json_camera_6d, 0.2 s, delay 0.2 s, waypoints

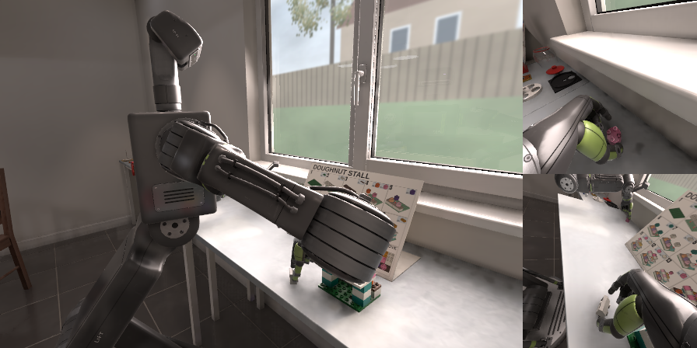R 93 272 763, -23 95 22, 4 -22 97, 30, tips 15 16 124, 15 78 125, 7 43 74, -10 40 66, -21 39 60. L 65 118 1408, 51 80 31, 24 21 -95, 30, tips 15 -16 124, 15 -78 126, 6 -44 74, -10 -40 66, -21 -39 60. Base. Camera 1234, -3 -97 -22
{"right": {"position": [0.093, 0.272, 0.763], "rotation": [-0.972, -0.234, -0.011, 0.042, -0.220, 0.975], "gripper": 0.030, "thumb": [0.015, 0.016, 0.124], "index": [0.015, 0.078, 0.125], "middle": [0.007, 0.043, 0.074], "ring": [-0.010, 0.040, 0.066], "little": [-0.021, 0.039, 0.060]}, "left": {"position": [0.065, 0.118, 1.408], "rotation": [0.825, -0.559, 0.084, 0.240, 0.212, -0.947], "gripper": 0.030, "thumb": [0.015, -0.016, 0.124], "index": [0.015, -0.078, 0.126], "middle": [0.006, -0.044, 0.074], "ring": [-0.010, -0.040, 0.066], "little": [-0.021, -0.039, 0.060]}, "base": [0.000, 0.000, 0.000]}

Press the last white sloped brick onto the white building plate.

{"right": {"position": [0.094, 0.289, 0.767], "rotation": [-0.973, -0.230, -0.019, 0.033, -0.221, 0.975], "gripper": 0.022, "thumb": [0.015, 0.022, 0.124], "index": [0.015, 0.073, 0.125], "middle": [0.007, 0.043, 0.074], "ring": [-0.010, 0.040, 0.066], "little": [-0.021, 0.039, 0.060]}, "left": {"position": [0.065, 0.118, 1.408], "rotation": [0.829, -0.554, 0.082, 0.232, 0.208, -0.950], "gripper": 0.030, "thumb": [0.015, -0.016, 0.124], "index": [0.015, -0.078, 0.126], "middle": [0.006, -0.044, 0.073], "ring": [-0.010, -0.040, 0.065], "little": [-0.021, -0.039, 0.060]}, "base": [0.000, 0.000, 0.000]}
